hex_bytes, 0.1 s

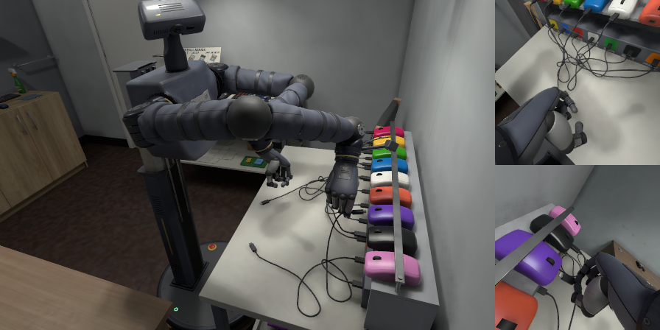R 217 539 612, 1 100 -5, -38 -4 -92, 0, tips 16 38 107, 19 51 108, 7 45 63, -10 44 55, -22 42 50. L 53 570 794, -10 89 -45, -74 -37 -57, 10, tips 17 -30 107, 18 -65 108, 6 -44 74, -10 -40 66, -21 -39 59. Base. Camera 672, -4 51 86, 100 8 0

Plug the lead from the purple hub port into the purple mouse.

7F97F77F48227A484BFFF800800800800800800800800800800800800800800800800800800800800800E65800800800800800800800800800800800800800800800800800800
